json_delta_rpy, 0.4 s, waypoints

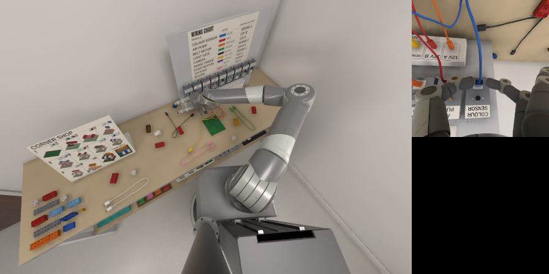R 697 202 182, 59 39 -70, -51 86 5, 23, tips 0 -24 158, 30 123 158, 0 21 160, -30 123 158. Base. Head -4 62. Camera 4 152 923, 47 -3 -88, -7 -100 0

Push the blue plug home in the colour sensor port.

{"arm": {"position": {"x": -5.3, "y": -1.4, "z": -3.8}, "rotation": {"roll": 4.2, "pitch": -5.3, "yaw": -0.2}, "thumb": {"thumb_x": 0.0, "thumb_y": 0.6, "thumb_z": 0.4}, "index": {"index_x": 0.0, "index_y": 2.0, "index_z": -2.0}, "middle": {"middle_x": 0.0, "middle_y": 0.2, "middle_z": -0.1}, "ring": {"ring_x": 0.0, "ring_y": 3.6, "ring_z": -3.6}}, "head": {"pan": 0.1, "tilt": 0.0}}
